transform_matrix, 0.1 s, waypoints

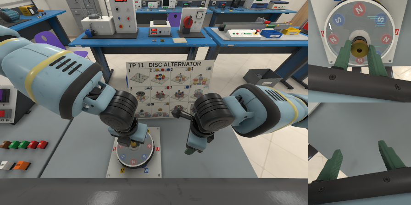R 334 -142 97, 0 0 -100, 92 -38 0, 70. L 334 80 106, 0 0 -100, -24 -97 0, 31. Base. Head 0 50. Camera 187 0 516, 64 0 -77, 0 -100 0
right matrix: 0.382 0.924 -0.003 0.334 0.924 -0.382 0.001 -0.142 -0.001 -0.003 -1.000 0.097; gripper: 0.070
left matrix: 0.970 -0.245 0.001 0.334 -0.245 -0.970 0.003 0.080 0.001 -0.003 -1.000 0.106; gripper: 0.031
base: 0.000 0.000 0.000
head: 0.000 0.871

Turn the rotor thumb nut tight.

right matrix: 0.382 0.924 0.003 0.334 0.924 -0.382 0.011 -0.141 0.012 -0.001 -1.000 0.096
left matrix: 0.747 -0.665 0.003 0.334 -0.665 -0.747 0.002 0.082 0.001 -0.003 -1.000 0.107; gripper: 0.021
head: -0.010 0.861
